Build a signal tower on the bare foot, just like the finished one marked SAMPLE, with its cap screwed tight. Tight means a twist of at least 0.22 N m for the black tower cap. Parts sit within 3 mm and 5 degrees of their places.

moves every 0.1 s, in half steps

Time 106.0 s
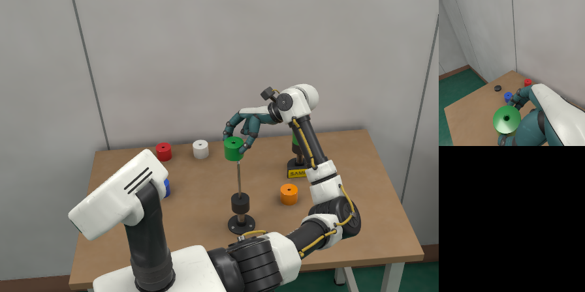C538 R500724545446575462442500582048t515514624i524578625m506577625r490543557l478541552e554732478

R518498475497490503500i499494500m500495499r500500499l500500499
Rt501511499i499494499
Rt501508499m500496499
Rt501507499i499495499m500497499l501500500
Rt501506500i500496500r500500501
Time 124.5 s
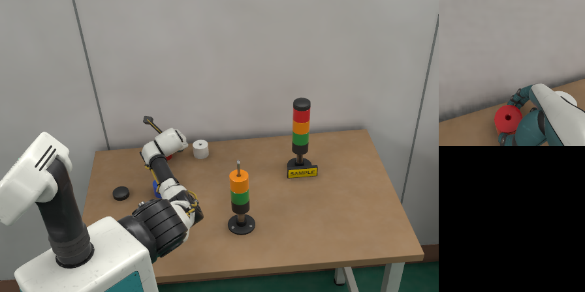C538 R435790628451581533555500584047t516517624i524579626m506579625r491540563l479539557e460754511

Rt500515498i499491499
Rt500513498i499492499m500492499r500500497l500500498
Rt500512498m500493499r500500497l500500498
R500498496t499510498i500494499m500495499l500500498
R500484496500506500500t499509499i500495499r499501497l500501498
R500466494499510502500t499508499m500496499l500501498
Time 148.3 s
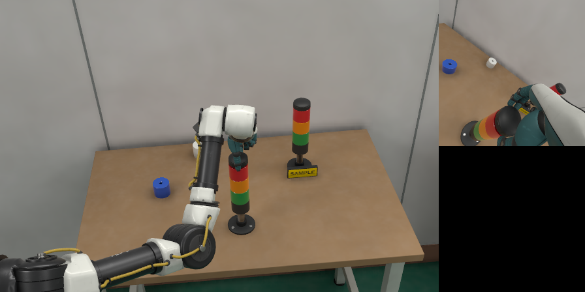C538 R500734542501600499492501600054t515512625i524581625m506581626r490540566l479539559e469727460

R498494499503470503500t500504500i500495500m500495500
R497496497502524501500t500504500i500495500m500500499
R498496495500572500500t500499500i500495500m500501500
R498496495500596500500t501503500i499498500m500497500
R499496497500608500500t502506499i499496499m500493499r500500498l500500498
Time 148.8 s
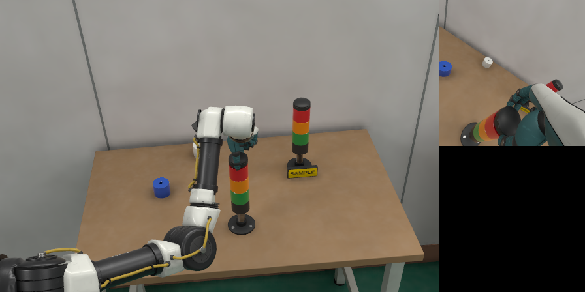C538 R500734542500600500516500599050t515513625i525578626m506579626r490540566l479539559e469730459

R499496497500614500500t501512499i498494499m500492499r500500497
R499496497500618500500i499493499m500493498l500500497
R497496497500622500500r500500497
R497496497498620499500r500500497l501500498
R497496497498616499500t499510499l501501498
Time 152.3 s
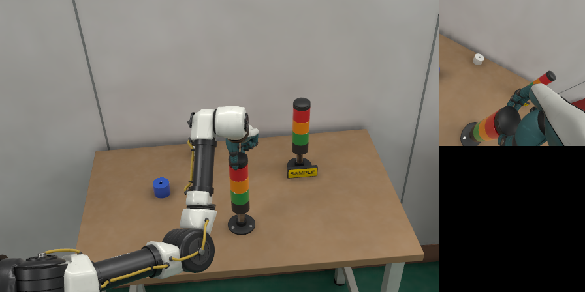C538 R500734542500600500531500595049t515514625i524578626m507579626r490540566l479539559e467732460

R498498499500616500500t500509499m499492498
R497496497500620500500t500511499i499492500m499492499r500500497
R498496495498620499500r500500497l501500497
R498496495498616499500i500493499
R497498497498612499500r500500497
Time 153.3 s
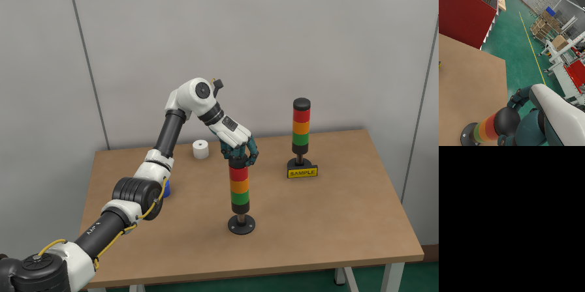C538 R500734542501600500591500458051t515513625i524578626m506579625r490540561l479539555e439716488

R497496497499458502500t500493500i499512500m500509500
R500498496500432500500t500497500i500506500m500506500r500500502l500500503
R500496496500416500500m500501500r500500502
R497496497500404500500i500498500r500500502
R497494497500392500500i500498500l500500501
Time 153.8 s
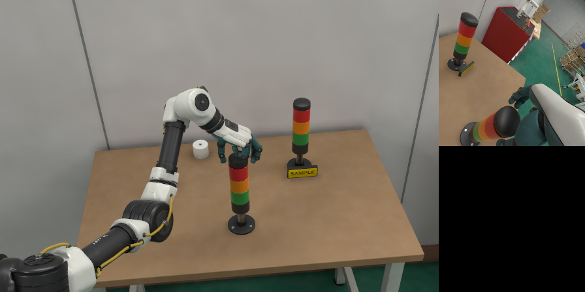C538 R500734542500600500599500512065t515507625i524588626m506587625r490540564l479539558e445731480

R499496497500386500500r500501501l500500501
R499496497502382501500r500501501
R496496499501380503500
R496494499501382503500t500504500i500496500m500495500
R497494497501388503500
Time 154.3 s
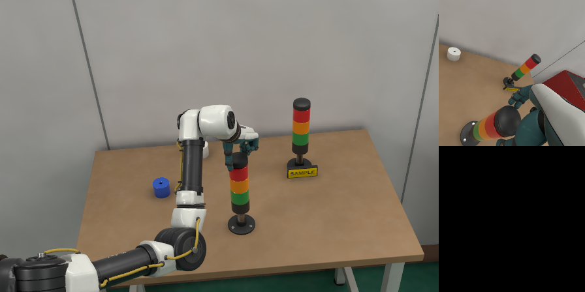C538 R500734542501600499543501590063t515508625i524586626m506586625r490540566l478539559e465734462

R497494497501392503500t500504500i500496500m500495500
R498494499503406503500t500504500i500495500m500495500
R498494499503422503500t500504500i500495500m500495500
R499494497502474501500t500504500i500495500m500495500
R497496497500530500500t500504500i500495500m500495500
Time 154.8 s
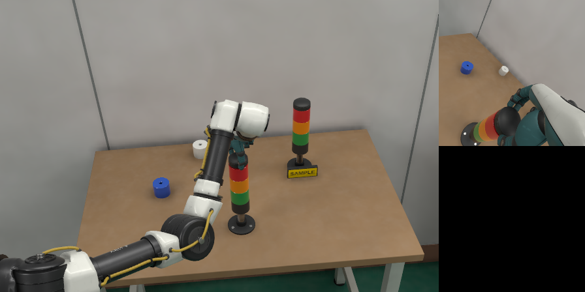C538 R500734542500600500476500597050t516513625i524578626m506578626r490540566l478539559e469724462

R498496495500578500500t499499500i500494500m500500499
R500496496500598500500t500501500i500499500m500498500
R499496497500608500500t501506499i499497499m500495498r500500499l500500499
R499498497500616500500t501511499i499494499m500493499r500500497l501500497
R497498497501620498500t500511499
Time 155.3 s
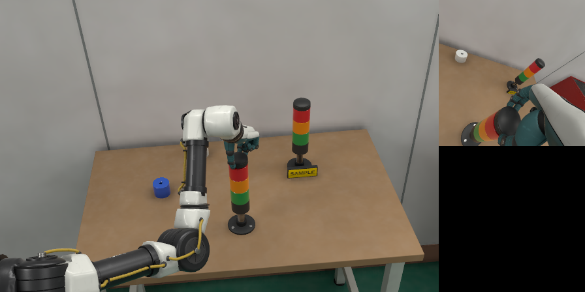C538 R500734542499600500553500584047t515515624i524577625m506578625r490540565l479539558e464735463

R497496497499620497500t500511499i499493499m500492499r500500497
R497496497498618499500i499493499r500500497l501501498
R497496497498614499500l501500498
R497496497498610499500i499494499m499494498l500500498
R497496497498596499500t500505500i499498500m500497500l500499500
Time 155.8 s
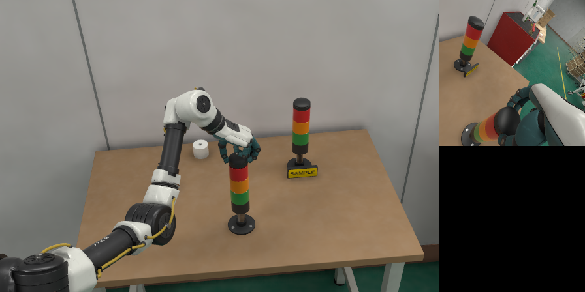C538 R500734542500600501600500501046t515515625i524576625m507577626r491540561l479539555e444729482

R495496496498582499500t500499500i500501500m500501500r500500501l500500501
R495496496498570499500t500498500i500503500m500503500
R495496496498534499500t500496500i500505500m500505500l500500501
R497496497500484500500t500491500i500510500m500509500r500500502l500500502
R497498497500448500500t500494500m500507500
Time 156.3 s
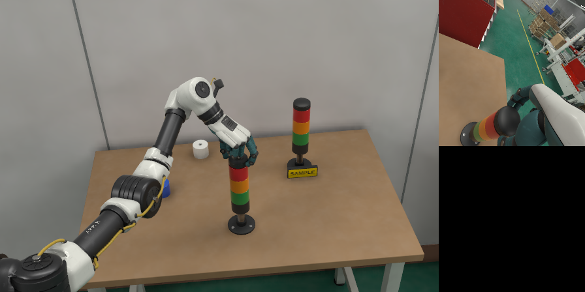C538 R500734542500600500592500462057t515510625i524582626m506583626r491540562l479539556e439718488

R500496496500428500500i500505500r500500502l500500502
R500496496500412500500r499500502l500500502
R499496497500400500500i499499500
R497496497500390500500m500499500r500500502
R497494497502384501500t500501500l500500501
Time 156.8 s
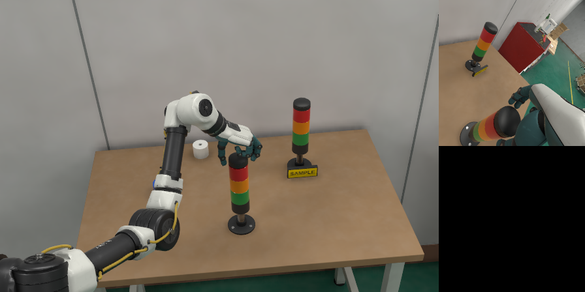C538 R500734542500600499593500536065t515507625i524587626m506587626r490540565l479539559e450735476

R497494497502382501500r500500501
R497494497502380501500
R496496499501384503500
R498494499501388503500
R498494499501394503500t500504500i500496500m500495500
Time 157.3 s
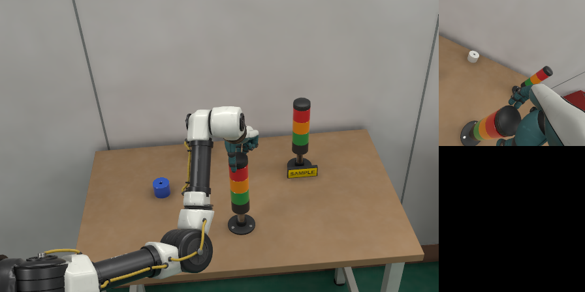C538 R500734542501600499520501598064t515507625i523586626m506586626r490540566l478539560e468731460

R498494499503408503500
R497494497503428503500t500504500i500496500m500495500
R497494497502460501500t500504500i500495500m500494500
Rt500504500m500494500
Rt500504500i500495500m500494500
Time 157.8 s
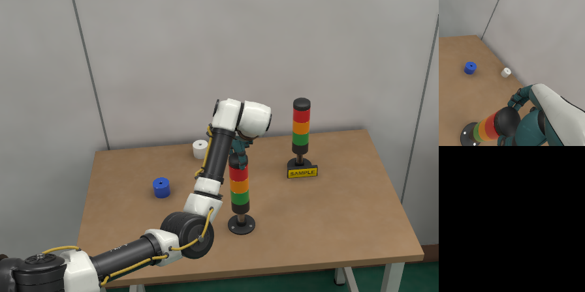C538 R500734542500600500469500595051t515513625i523580626m506578626r490540566l478539560e469723463

Rt500499500i500495500m500499500
Ri500495500
R499496497500500500500t500502500i500499500m500497499
R500496496500508500500t500507499i500497499m500495498r500500499l501500499
R500496496500532500500t501512499i500495499m500493498r500500497l501500497
R500498496500562500500t501512498i499494499m500493498
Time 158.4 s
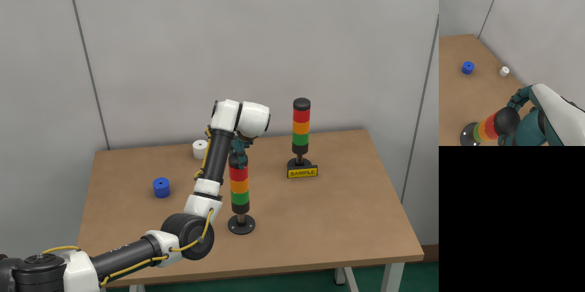C538 R500734542500600500477500597048t515514624i524577625m507577625r490540565l479539559e469725462

R498496495500586500500i499493499m500492498r500500497
R497496497500602500500r500500497l501500497
R497496497500610500500t500510499
R497496497500616500500r500500497
R497496497500618500500t500511499r500501497l500500498
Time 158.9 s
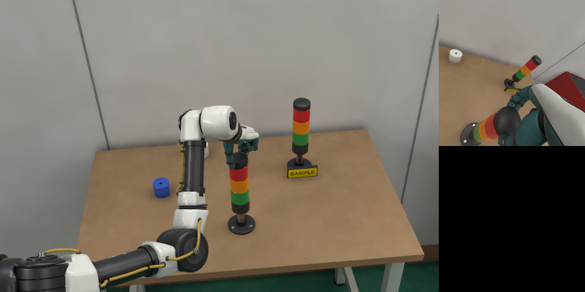C538 R500734542500600501559500581047t515514624i524577625m507577625r490540560l479539555e463735464

R497496497498620499500
R497496497498618499500
R497496497498612499500r500501498l500501498
R497496497498606499500t500509499i499495499m499494499l500501499
R495496496498592499500t500503500i500499500m500498500r499500500
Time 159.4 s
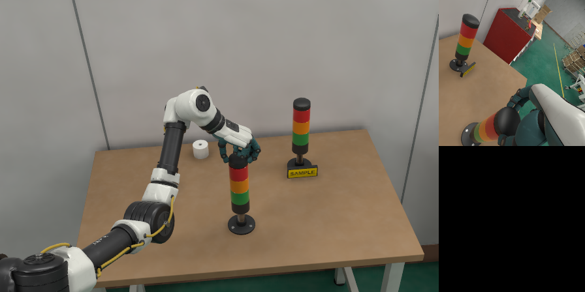C538 R500734542500600501600500496047t515514624i524576625m507576625r490541557l479540552e443729482

R495496496498578499500t500499500i500502500m500501500r500499501l500499501
R495496496498562499500t500497500i500504500m500504500
R495496496498520499500t500495500i500505500m500505500
R497496497500472500500t500493500i500509500m500509500r500500503l500500502
R499498497500442500500t500496500i500507500m500507500r500500504l500501504
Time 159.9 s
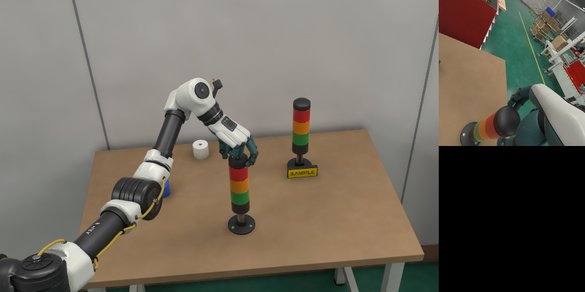C538 R500734542500600500593500464058t515509624i524582625m507582625r490540559l478539553e439719487

R500496496500422500500i500504500m500504500r500499504
R499496497500408500500r500500502l500500503
R497496497500396500500r500500502
R497496497502390501500r500500502l500500502
R497496497502384501500
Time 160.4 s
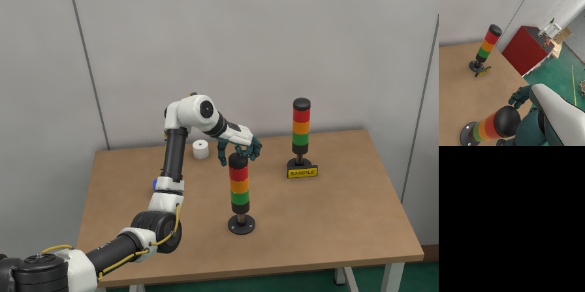C538 R500734542500600500591500542064t515507624i524586625m507586625r490540563l478539558e451735474

R499494497500380500500r500500502
R497494497499380502500t500505500i500495500m500495500r500501502l501499501
R496494499501384503500t500506500
R496494499503390503500i500495500m500495500
R498494499503398503500t500505500i500495500m500495500
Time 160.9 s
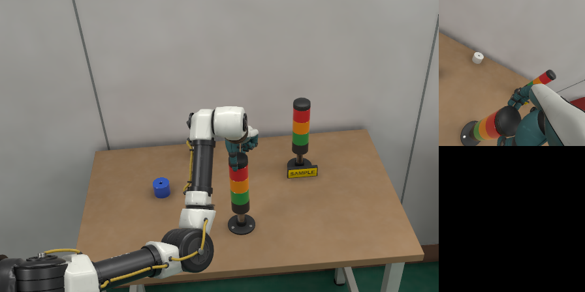C538 R500734542501600499513501599055t515512624i524582625m507582625r491540566l479539559e469731459

R499494497501414503500t500504500i500495500m500495500
R499494497501454503500t500504500i500495500m500495500
R496496499502510501500t499500500i499500500m500499500
R497496497500560500500t500505500i499499500m500498499r500500499
R498496495500592500500t501510499i499497500m500497499r500500497l500500498
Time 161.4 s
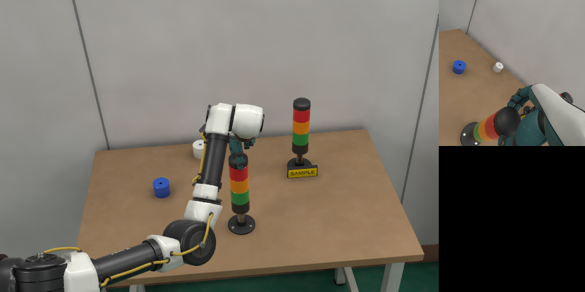C538 R500734542500600499493501600050t514514624i524578625m507579626r491540566l479539559e470728460

R499496497500606500500t501512499i500494500m499494499l501500497
R498496499501614498500t501510499i500494499m499493498r500500497
R498496499500618500500t500511499i499492499m499491498r499500497l501501497
R499496497500620500500
R499496497500620500500r500500497l500500498
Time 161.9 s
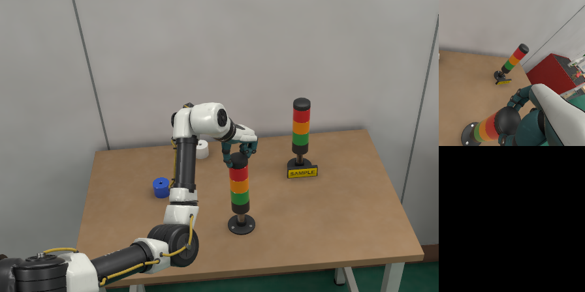C538 R500734542499600500578500563047t515515625i524577625m506577625r490540561l479540555e457736469

R497496497498618499500m500494499r500501497l500500498
R497496497498612499500
R497496497496602499500t500508499i500497499m500496499r500500499
R498496495496588499500t500501500i500499500m500499500r500499501l500500501
R496496494498574499500t500498500i500502500m500502500
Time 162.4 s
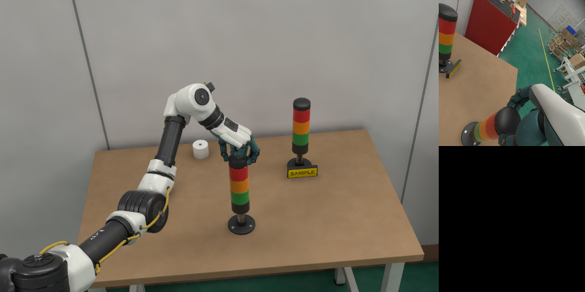C538 R500734542499600500597501477048t515515625i524577625m506578625r490540559l479540554e441723486

R496496494501552498500t500496500i500504500m500504500
R495496496501506498500t500492500i500509500m500508500r500500502l501500501
R497496497500462500500i500509500m500508500l500500502
R499498497500434500500t500496500i500506500m500505500r500500502l500500503
R499496497500418500500i500501500r500500502l500500503
